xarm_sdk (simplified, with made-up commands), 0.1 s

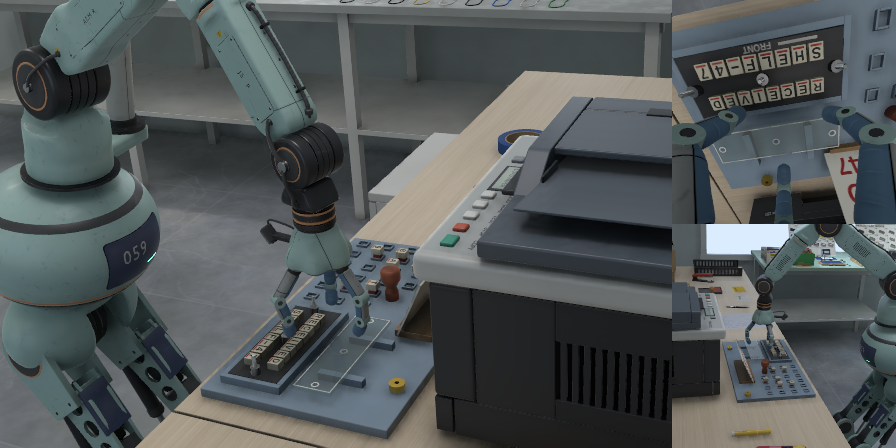R 489 -122 74, 0 2 -100, 65 76 1, 95, tips 0 -56 146, 48 28 146, -48 28 146. Base. Camera 1126 -1231 811, -44 80 -42, 89 44 -9
arm.set_servo_cartesian([488.8, -122.2, 74.1, 179.3, -0.9, 139.5])
arm.set_gripper_position(570)
arm.move_thumb(0.0, -55.8, 146.5)
arm.move_index(48.1, 27.9, 146.5)
arm.move_middle(-48.1, 27.6, 146.5)
base.move(0.0, 0.0, 0.0)

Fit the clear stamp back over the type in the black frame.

arm.set_servo_cartesian([518.3, -95.7, 67.1, 179.1, -0.3, 125.1])
arm.set_gripper_position(571)
arm.move_thumb(0.0, -56.0, 146.4)
arm.move_index(47.6, 27.9, 146.6)
arm.move_middle(-48.5, 28.1, 146.5)
base.move(-0.1, 0.2, 0.0)
